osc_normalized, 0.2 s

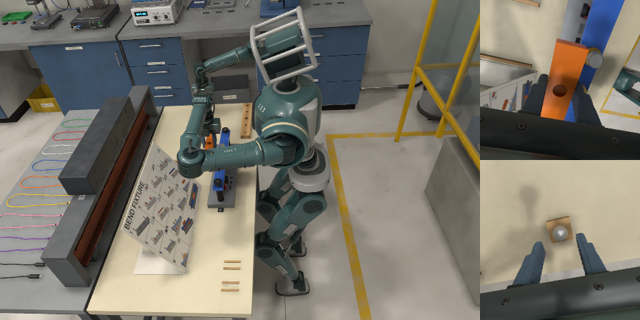R 450 -444 66, -1 0 -100, 100 1 -1, 45. L 347 37 182, 1 0 -100, -100 -1 -1, 34. Base. Camera 61 1131 1099, 11 -73 -67, -99 -7 -9

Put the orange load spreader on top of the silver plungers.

[0.000, 0.000, 0.000, 0.000, 0.000, 0.000, 0.19, -0.044, -0.001, 0.000, 0.000, 0.000, 0.000, 1.00, 0.000, 0.000, 0.000]
